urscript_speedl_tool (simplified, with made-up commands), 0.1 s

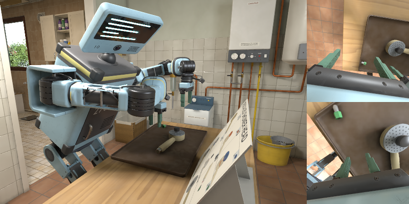R 9 326 960, 0 100 1, 79 1 -62, 44. L 192 239 1078, 1 100 0, -51 0 -86, 100. Base. Camera 1197, 0 21 98, 100 0 0

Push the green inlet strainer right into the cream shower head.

right: speedl(in_tool([0.000, 0.000, 0.000, 0.00, 0.00, 0.00]), a=5)
right: rq_move(152)
left: speedl(in_tool([0.000, 0.000, 0.000, 0.00, 0.00, 0.00]), a=5)
left: rq_move(22)
set_base([0.000, 0.125, 0.00])
